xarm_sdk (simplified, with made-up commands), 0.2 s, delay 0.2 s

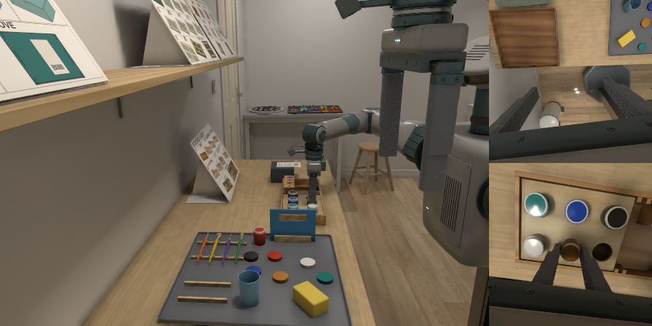R 374 -466 57, 1 0 -100, -11 -99 0, 38. L 395 395 477, 0 0 -100, 0 -100 0, 128. Base. Camera 594 861 627, 3 -95 -30, -100 -2 -4
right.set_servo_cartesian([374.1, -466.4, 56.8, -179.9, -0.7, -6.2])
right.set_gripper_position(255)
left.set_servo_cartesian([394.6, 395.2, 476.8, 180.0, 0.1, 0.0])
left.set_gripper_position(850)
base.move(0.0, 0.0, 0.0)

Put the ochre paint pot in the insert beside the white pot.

right.set_servo_cartesian([374.3, -465.9, 55.0, -179.9, -0.6, -6.3])
right.set_gripper_position(355)
left.set_servo_cartesian([395.1, 394.9, 476.6, 180.0, 0.1, 0.0])
